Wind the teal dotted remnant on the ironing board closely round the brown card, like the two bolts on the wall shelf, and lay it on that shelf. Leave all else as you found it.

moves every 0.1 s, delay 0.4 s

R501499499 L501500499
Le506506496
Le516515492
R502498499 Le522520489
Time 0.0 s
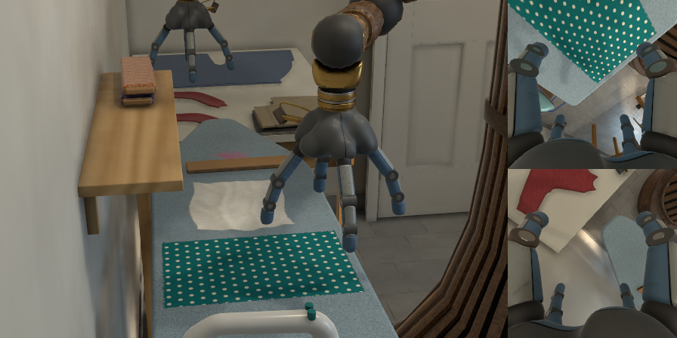C523 R455636757500600500512500401195t500390679i609500679m500609679r391500679e559578764 L530638530500600500488500599195t500610679i610500679m500390679r390500679e561574630

Le524520487
Le524519485
Le523518484
Le522516484
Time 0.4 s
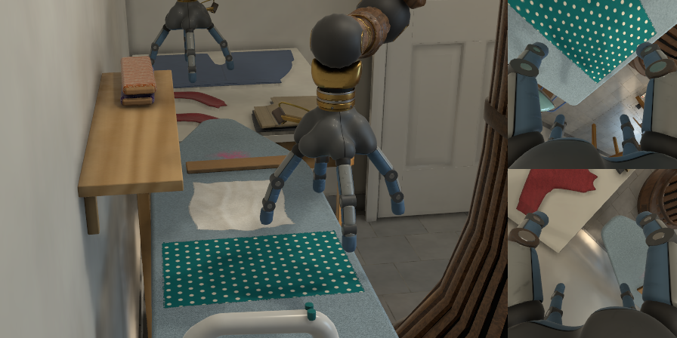C523 R455636756500600500512500401195t500390679i609500679m500609679r391500679e559578764 L530638531501600500488500599195t500610679i610500679m500390679r390500679e567580627

Le522514483
Le521513482
Le520512482
Le519510483
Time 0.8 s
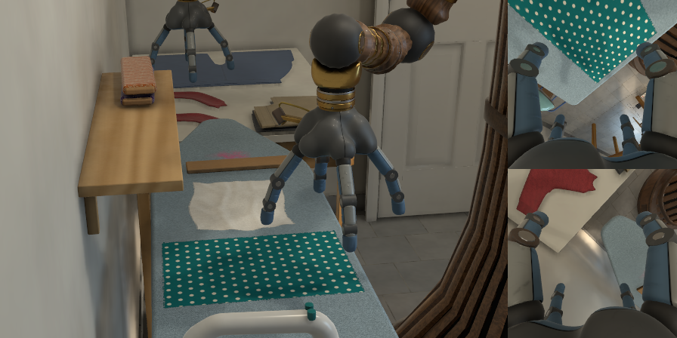C523 R455636756500600500512500401195t500390679i609500679m500609679r391500679e559578764 L530638530501600499488501599195t500610679i610500679m500390679r390500679e578588621

Le517509483
Le516508483
Le515506484
Le510504489
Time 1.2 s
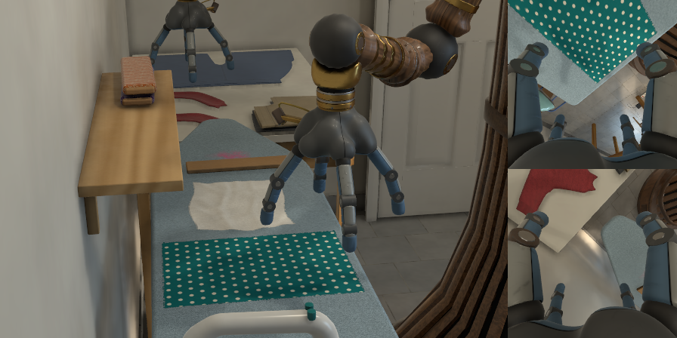C523 R455636756500600500512500401195t500390679i609500679m500609679r391500679e558578764 L530638530501600500488501599195t500610679i610500679m500390679r390500679e588594613

hold
hold
L501499500
hold
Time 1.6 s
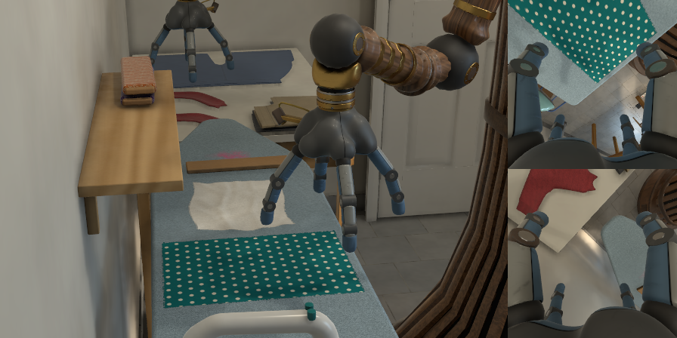C523 R455636756500600500512500401195t500390679i609500679m500609679r391500679e558578764 L530638530501600500488500599195t500610679i610500679m500390679r390500679e595597606

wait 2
L501500500
L500500501 B500501500
L500500502 B499503500
L500500503 B499504500
L500500503 B498504500
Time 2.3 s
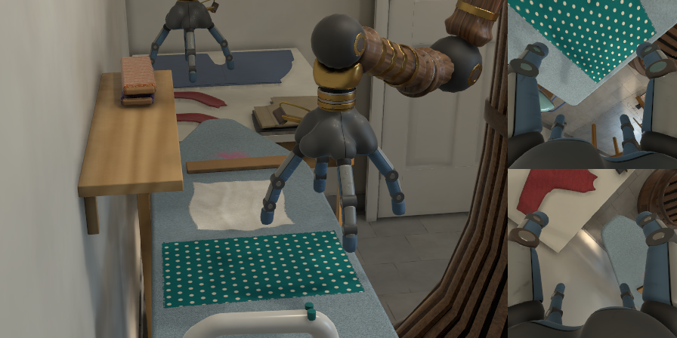C523 R455636756500600500512500401195t500390679i609500679m500609679r391500679e558578764 L530638530500600500488500599195t500610679i610500679m500390679r390500679e595597606

L499500504 B498505500
L498499505 B498506500
L498499506 B498506500
L498500507 B498507500
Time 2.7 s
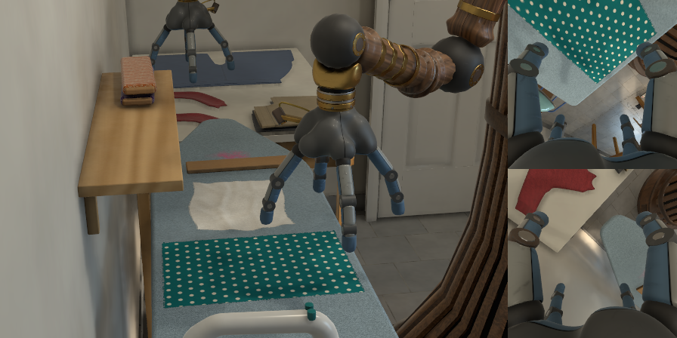C523 R455636755500600500512500401195t500390679i609500679m500609679r391500679e559578762 L530638531500600500488500599195t500610679i610500679m500390679r390500679e596597605

L498500507 B497508500
L497500508 B497509500
L497500508 B497510500
L497500509 B497510500
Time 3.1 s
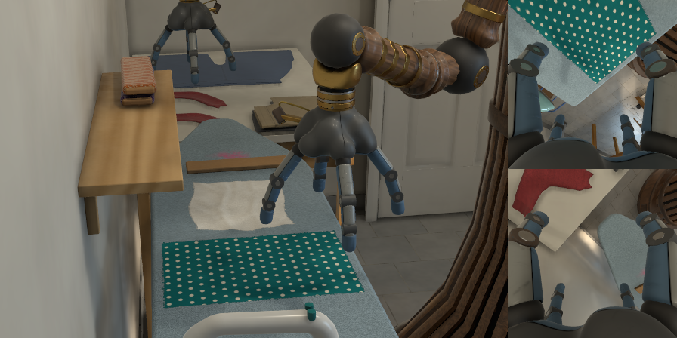C523 R457636753500600500512500401195t500390679i609500679m500609679r391500679e560578760 L529638531500600500488500599195t500610679i610500679m500390679r390500679e598597604

L496500510 B496511500
L496500511 B496512500
L495499511 B496512500
L495499512 B495512500
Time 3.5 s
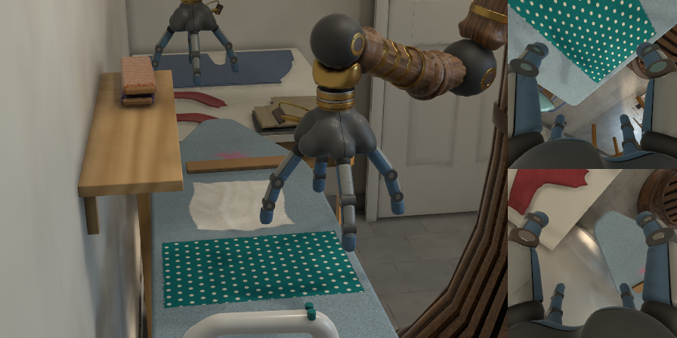C523 R459636748500600500512500401195t500390679i609500679m500609679r391500679e562578756 L529638531500600500488500599195t500610679i610500679m500390679r390500679e601598600

L495500513 B495513500
L495500513 B495514500
L495500513 B496514500
L494500513 B495515500
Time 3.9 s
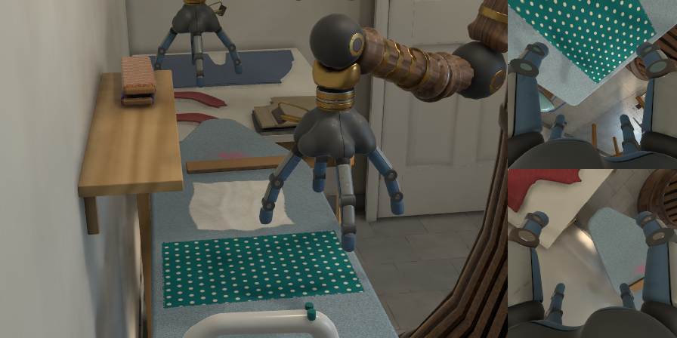C523 R461636743500600500512500401195t500390679i609500679m500609679r391500679e565578751 L529638531500600500488500599195t500610679i610500679m500390679r390500679e605598596

L494500513 B495515500
L494500514 B495515500
L494499515 B495515500
L494499515 B495516500
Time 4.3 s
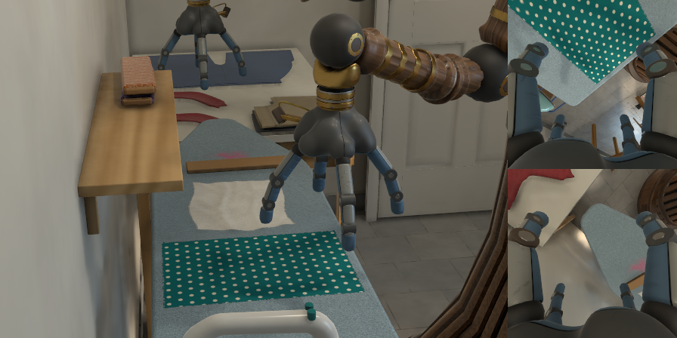C523 R464636737500600500512500401195t500390679i609500679m500609679r391500679e568578745 L529638531500600500488500599195t500610679i610500679m500390679r390500679e609598592

L494500515 B494516500
L494500514 B494516500
L494500514 B495516500
L493499515 B495517500
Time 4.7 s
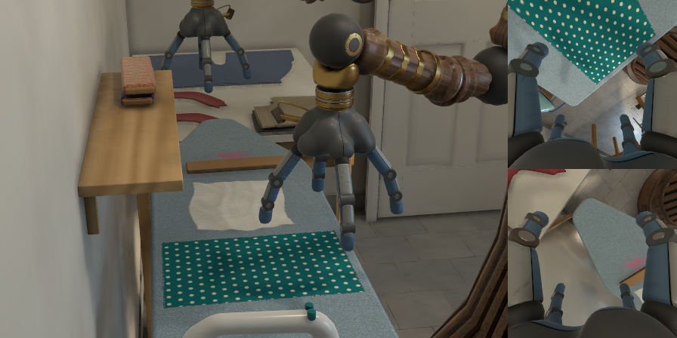C523 R467636731500600500512500401195t500390679i609500679m500609679r391500679e571578738 L529638532500600500488500599195t500610679i610500679m500390679r390500679e612598587

L493500515 B494517500
L494500515 B494516500
L494500515e494497510 B495515500
L494499515 B495516500
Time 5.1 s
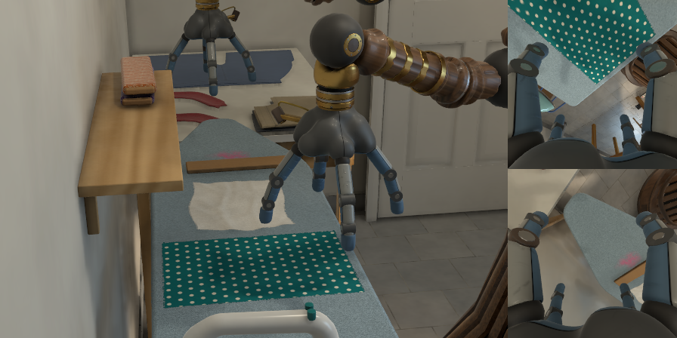C523 R470636724500600500512500401195t500390679i609500679m500609679r391500679e574578731 L529638531500600500488500599195t500610679i610500679m500390679r390500679e615598582

L494500515 B495516500
L494500514 B495515500
L494500513 B495515500
L494499514 B495515500
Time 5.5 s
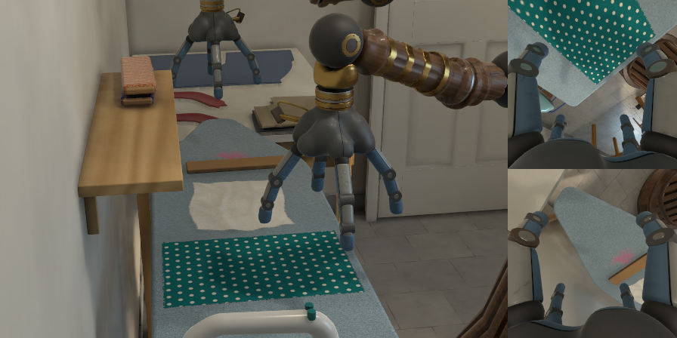C523 R474636717500600500512500401195t500390679i609500679m500609679r391500679e577578724 L529638532500600500488500599195t500610679i610500679m500390679r390500679e618597578

L495499513 B495515500
L495500512 B495514500
L495500512 B495513500
L495499512 B496513500
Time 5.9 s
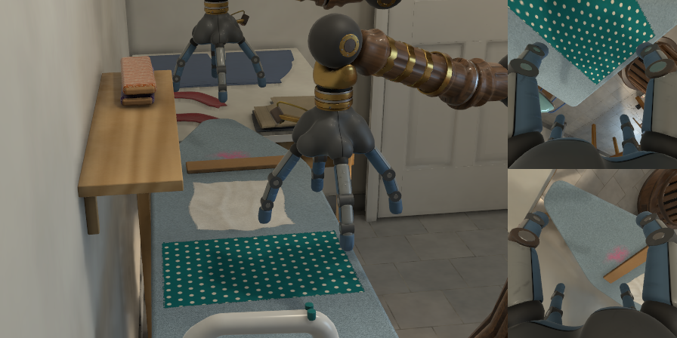C523 R477636711500600500512500401195t500390679i609500679m500609679r391500679e580578718 L529638532500600500488500599195t500610679i610500679m500390679r390500679e620596574

L495499512 B496513500
L495500511 B496512500
L496500510 B496511500
L497499509 B496510500
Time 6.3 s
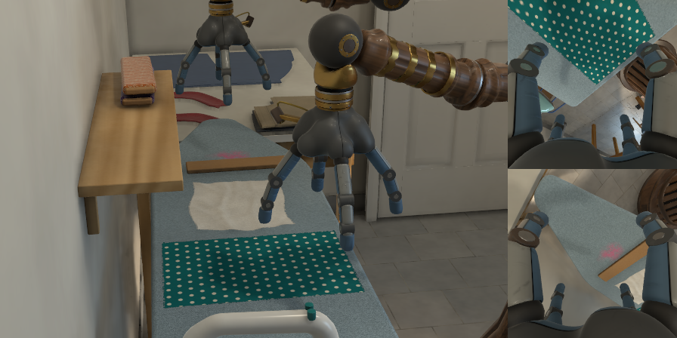C523 R480636705500600500512500401195t500390679i609500679m500609679r391500679e583578712 L529638532500600500488500599195t500610679i610500679m500390679r390500679e622596571

L497499509 B496510500
L497500508 B497509500
L498500507 B498509500
L498499507 B498508500
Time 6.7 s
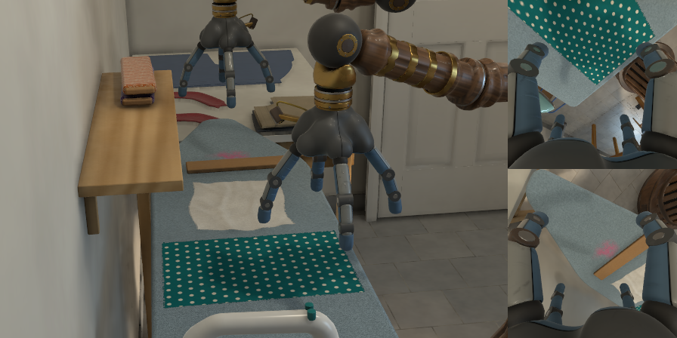C523 R482636700500600500512500401195t500390679i609500679m500609679r391500679e586578708 L529638532500600500488500599195t500610679i610500679m500390679r390500679e623595568

L497499506 B497507500
L498499505 B498506500
L500499505 B498505500
L500500504 B498504500
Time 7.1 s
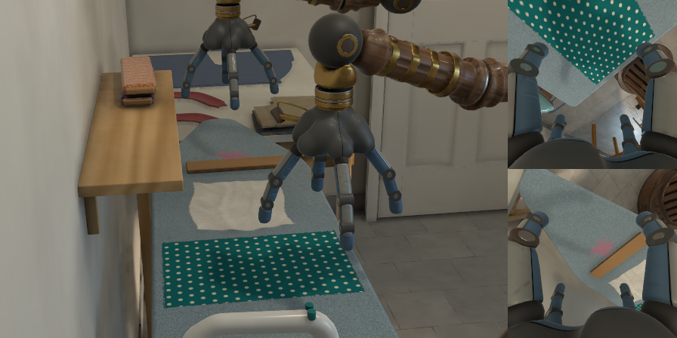C523 R483636697500600500512500401195t500390679i609500679m500609679r391500679e587578704 L529638532500600500488500599195t500610679i610500679m500390679r390500679e624594566

L499500502 B499504500
L500499501 B499503500
L500500500 B499502500
L501500500
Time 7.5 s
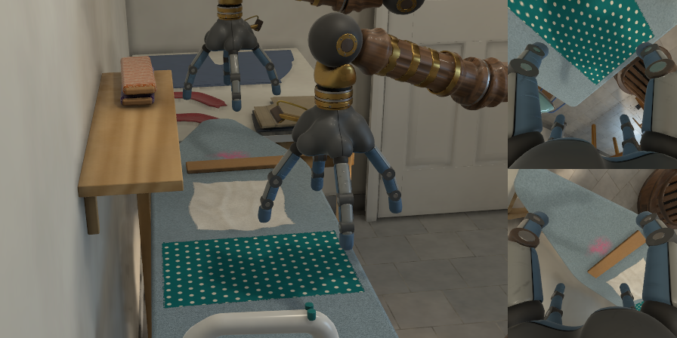C523 R485636695500600500512500401195t500390679i609500679m500609679r391500679e589578702 L529638532500600500488500599195t500610679i610500679m500390679r390500679e625594565

hold
hold
hold
hold
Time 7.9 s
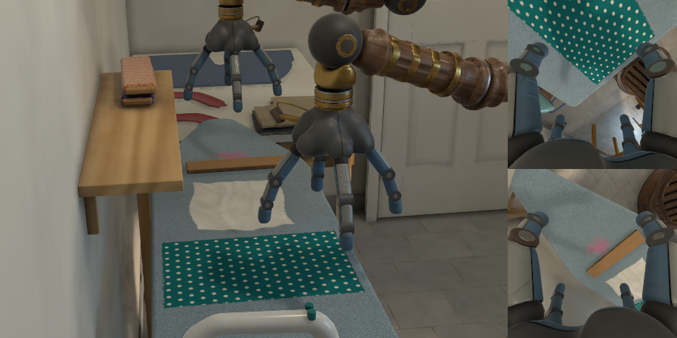C523 R485636693500600500512500401195t500390679i609500679m500609679r391500679e589578701 L529638532500600500488500599195t500610679i610500679m500390679r390500679e625594564

hold
hold
L500499500
L498499501500499501500
L496498502500498501500e495499499
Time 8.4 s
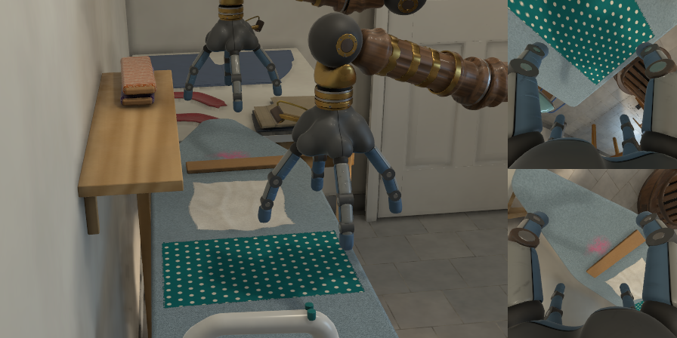C523 R485636694500600500512500401195t500390679i609500679m500609679r391500679e589578701 L529638532500600500488500599195t500610679i610500679m500390679r390500679e625594564

L495497503500498501500e494499497
L493497503501497501500e493498497
L491497504501496502500e493498496
L489497505501496502500e492498496
L488497506501496502500e492498495
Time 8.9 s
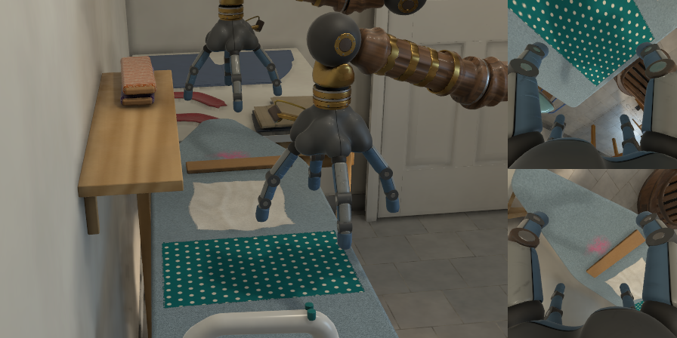C523 R485636694500600500512500401195t500390679i609500679m500609679r391500679e589578701 L527638533499600500486500599195t500610679i610500679m500390679r390500679e624594563

L487496506501495503500e492498494
L487496507501494503500e492498493
L487497508501493502500e491498492
L487498508501493502500e491498491
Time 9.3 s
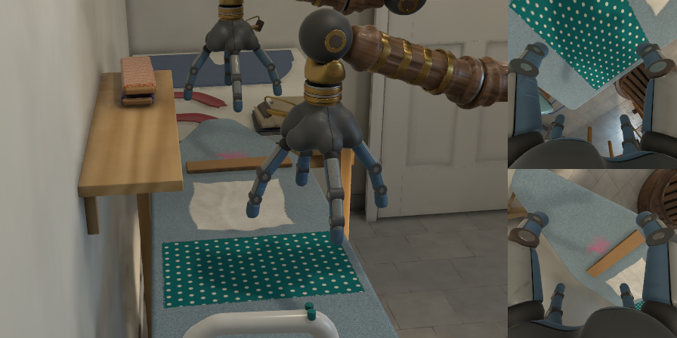C523 R485636694500600500512500401195t500390679i609500679m500609679r391500679e589578701 L522637535497600501480499598195t500610679i610500679m500390679r390500679e621593561

L487498508501493502500e491498490
L488499508501493502500e492499490
L489500507501492502500e492499489
L490501507501492502500e493498488
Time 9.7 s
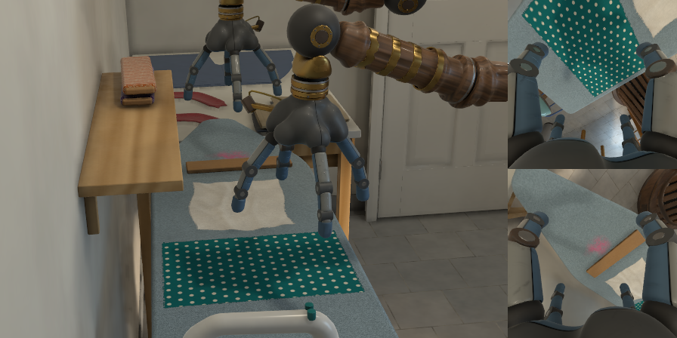C523 R485636694500600500512500401195t500390679i609500679m500609679r391500679e589578701 L516636539495600501471497596195t500610679i610500679m500390679r390500679e618593558

L491503507501492501500e493498488
L493504507502491501500e493499488
L495506506502491500500e494499488
L497507506501492500500e495498487
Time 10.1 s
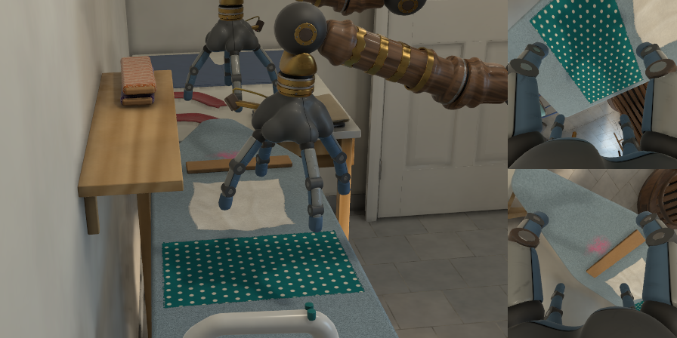C523 R485636694500600500512500401195t500390679i609500679m500609679r391500679e589578701 L510635543492600501459496591195t500610679i610500679m500390679r390500679e616592553

L498508505501492500500e495498487
L500509504501491499500e496499488
L501510504501491499500e496499488
L502511503501492499500e497499488
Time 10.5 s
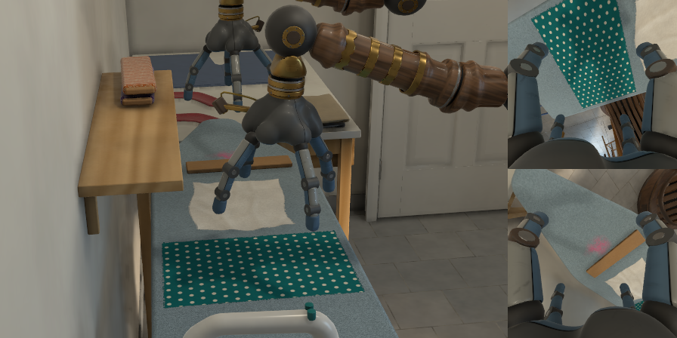C523 R485636694500600500512500401195t500390679i609500679m500609679r391500679e589578701 L506638546492600501447495585195t500610679i610500679m500390679r390500679e614592547

L504511502501493499500e497499489
L505511502500493498500e497499490
L505511501500493498500e497499491
L505511500500493498500e498499491
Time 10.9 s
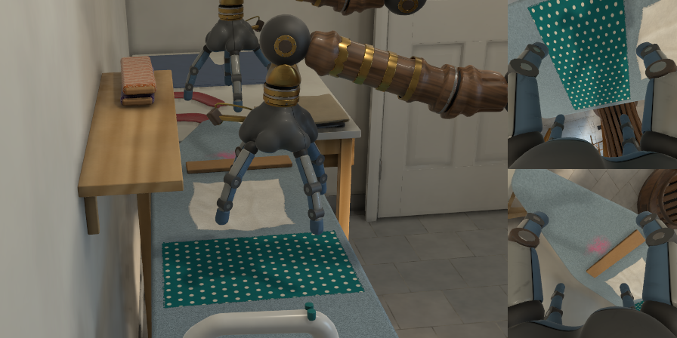C523 R485636694500600500512500401195t500390679i609500679m500609679r391500679e589578701 L506643549494600501436495577195t500610679i610500679m500390679r390500679e613592542

L506510500500494499500e498499492
L506509500500495499500e499499493
L507508500501496498500e498499494
L506507499501496499500e497499495
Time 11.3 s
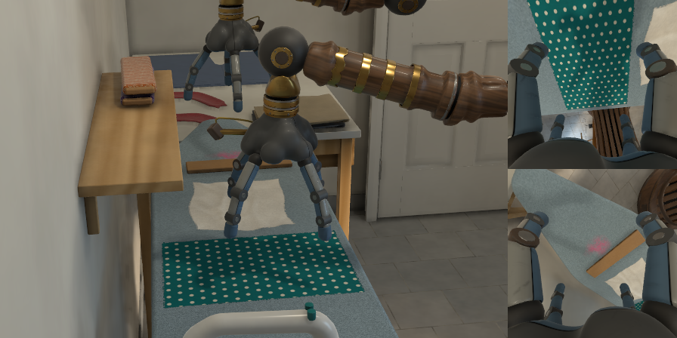C523 R485636694500600500512500401195t500390679i609500679m500609679r391500679e589578701 L508648550497600500428498569195t500610679i610500679m500390679r390500679e613592538

L504505499500497499500e497498496
L503503500500498499500e496498497
L502501499
hold
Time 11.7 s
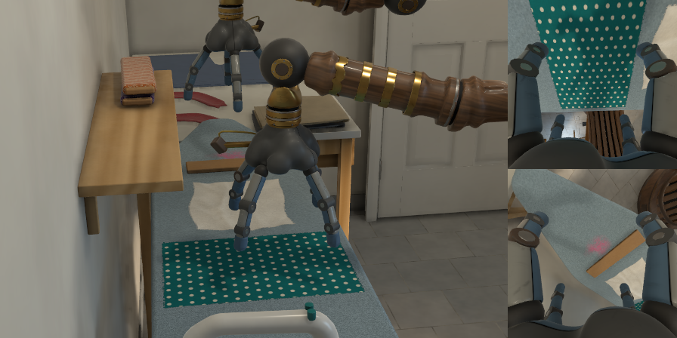C523 R485636694500600500512500401195t500390679i609500679m500609679r391500679e589578701 L510652550499600500423499564195t500610679i610500679m500390679r390500679e614593536

hold
hold
hold
L502499499
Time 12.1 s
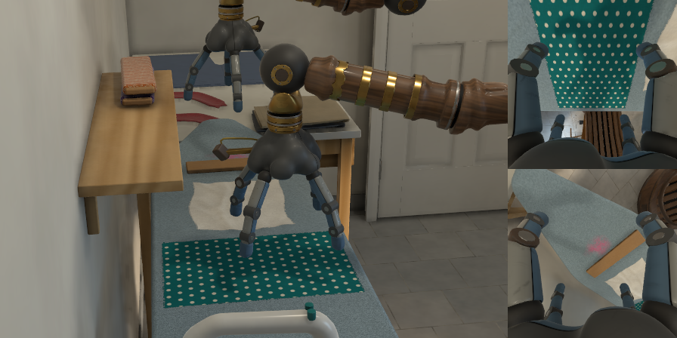C523 R485636694500600500512500401195t500390679i609500679m500609679r391500679e589578701 L511654550500600500421500561195t500610679i610500679m500390679r390500679e614593534

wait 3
R502500493500497500500t500505500i495500500m500495500r505500500 L502505499t500495500i495500500m500505500r505500500
R503502486500492500500t500510500i490500500m500490500r510500500 L502512498t500489500i489500500m500511500r511500500
R505504478500488500500t500511500i489500500m500489500r511500500 L502519498t500488500i488500500m500512500r512500500
R506505473500485500500t500509500i489500500m500489500r511500500 L501522499t500491500i489500500m500511500r511500500
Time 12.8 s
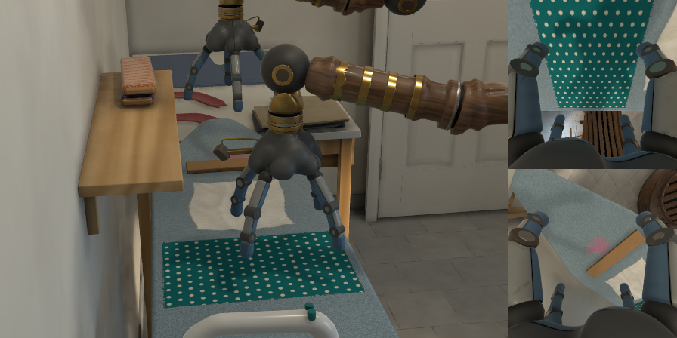C523 R485636694500600500512500401195t500390679i609500679m500609679r391500679e589578701 L511654550500600500421500562195t500610679i610500679m500390679r390500679e614593534

R506507470500483500500t500507500i489500500m500489500r511500500 L501519500500500501500t500494500i489500500m500511500r511500500
R506507469500482500500t500505500i489500500m500489500r511500500 L501513499t500495500i489500500m500511500r511500500
R506507469500482500500t500506500i489500500m500489500r511500500 L502506499t500495500i496500500m500504500r504500500
R506506469500482501500t500506500i489500500m500489500r511500500 Lt500493500i496500500m500504500r504500500
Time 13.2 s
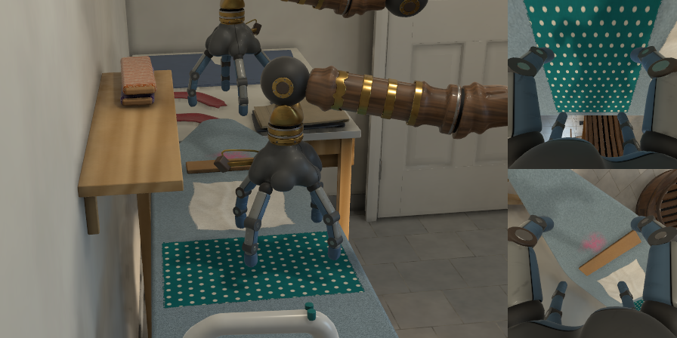C523 R486638685500600500529500404175t500402679i597500679m500597679r403500679e590579699 L511662550501600500421501562174t500597679i597500679m500403679r403500679e615593535

R506506469500482501500t500508500i489500500m500489500r511500500 Li500500499m500500499r500500499
R506507469500483500500t500508500i489500500m500489500r511500500 Lt500498500i489500500m500511500r511500500
R505506470500483500500t500509500i489500500m500489500r511500500 Lt500502500i499500500m500501500r501500500
R505505472500484500500t500509500i489500500m500489500r511500500 Lt500499500i498500500m500502500r502500500
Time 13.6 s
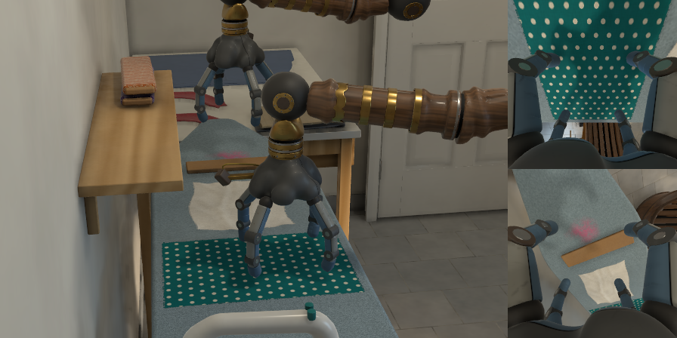C523 R488641672500600500554500416154t500410679i584500679m500584679r416500679e590581696 L511665550500600500421500562159t500590679i588500679m500412679r412500679e615593535

R505504478500488500500t500509500i488500500m500488500r512500500 Lt500497500i503500500m500497500r497500500
R504503485499492500500t500509500i489500500m500489500r511500500 Li501500500m500499500r499500500
R502501492499496500500t500509500i495500500m500495500r505500500
Rt500511500i496500500m500496500r504500500
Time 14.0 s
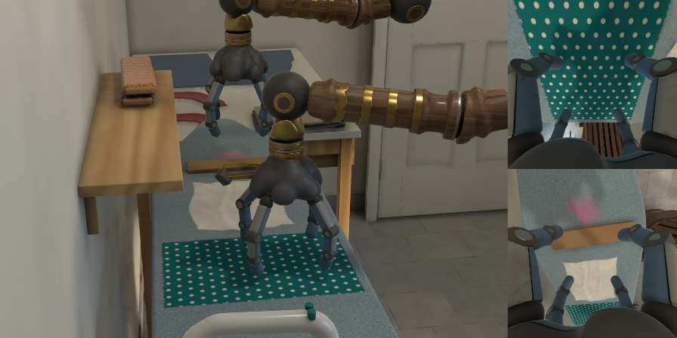C523 R490645659500600501574500433130t500421679i571500679m500571679r429500679e589581693 L511665550500600500421500562153t500588679i584500679m500416679r416500679e615593535

Rt500506500i499500500m500499500r501500500
Rt500505499i489500498m500489498r511500498
Rt500502500i499500500m500499500r501500500
Rt500504499i497500499m500496499r504500499
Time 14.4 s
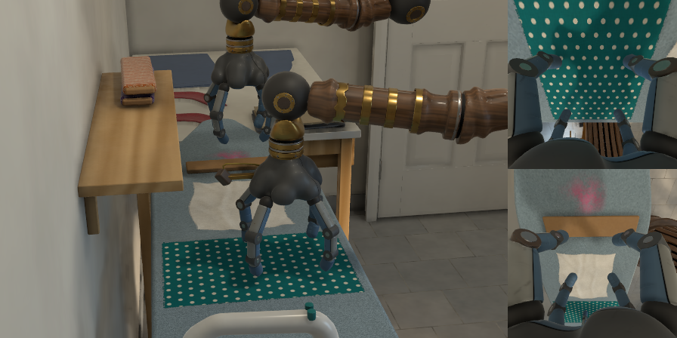C523 R491646655500600500579500439109t500433679i562500679m500562679r438500679e588581692 L511665550500600500421500562150t500585679i584500679m500415679r415500679e615593535

R502498499t500503500i504500500m500504500r496500500
R503497499m500503500r497500500
hold
R502499499
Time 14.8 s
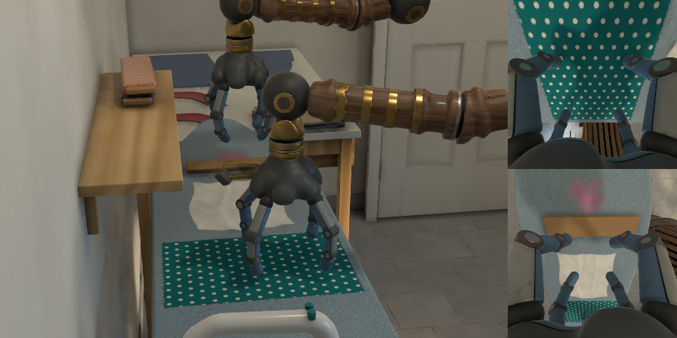C523 R491646655500600500579500439100t500438679i557500679m500557679r443500679e588581692 L511665550500600500421500562150t500585679i584500679m500415679r415500679e615593535

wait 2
L501501499
L501503499
L501504500
L501505500
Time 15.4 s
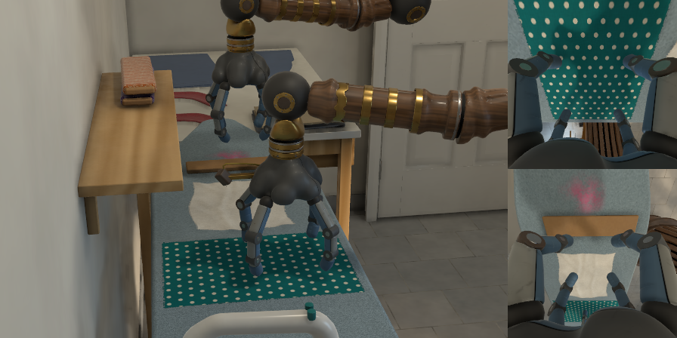C523 R491645655500600500579500439100t500440679i559500678m500560679r440500679e589581692 L511665550500600500421500562150t500585679i584500679m500415679r415500679e615593535

L501505499
L501504499
L501504499
L502505499
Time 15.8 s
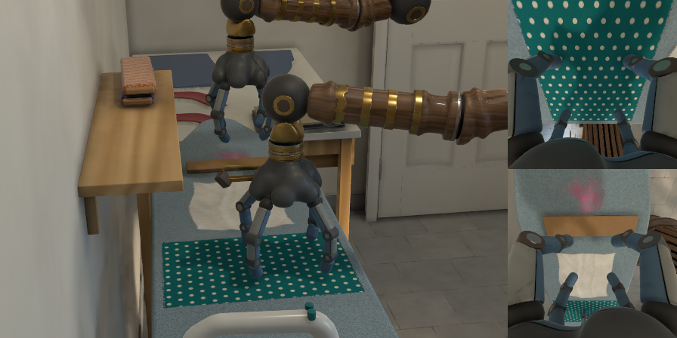C523 R491645655500600500579500439100t500440679i559500678m500560679r440500679e589581692 L511667550500600500421500562150t500585679i584500679m500415679r415500679e615593535

L502505499
L501499499
hold
hold
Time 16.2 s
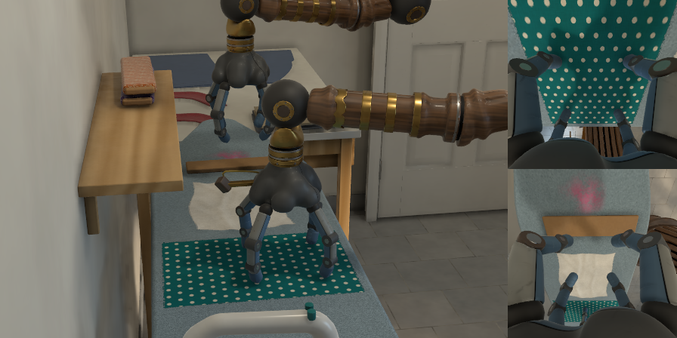C523 R491645655500600500579500439100t500440679i559500678m500560679r440500679e589581692 L511669550500600500421500562150t500585679i584500679m500415679r415500679e615593535

hold
hold
hold
R500504505 L502501500
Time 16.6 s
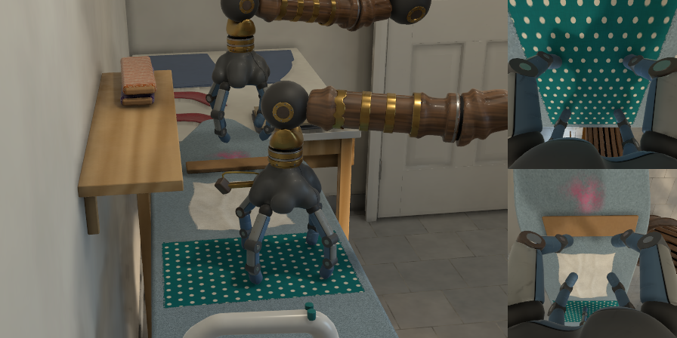C523 R491646655500600500579500439100t500440679i559500678m500560679r440500679e589581692 L511669550500600500421500562150t500585679i585500679m500415679r415500679e615593535

R499511511
R498519518 L507501499
R497525522 L513501498
R497526519 L517502498
R499525512 L519502497
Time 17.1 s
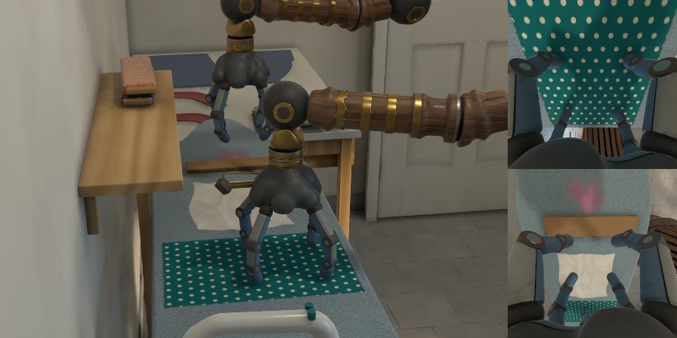C523 R491647656500600500579500439100t500440679i559500678m500560679r440500679e589581692 L511669550500600500421500562150t500585679i585500679m500415679r415500679e615593535

R500521505 L520502497
R501515500 L519502497m499498500
R501507499 L519502497r499499500
R502502499 L519502497m498497500
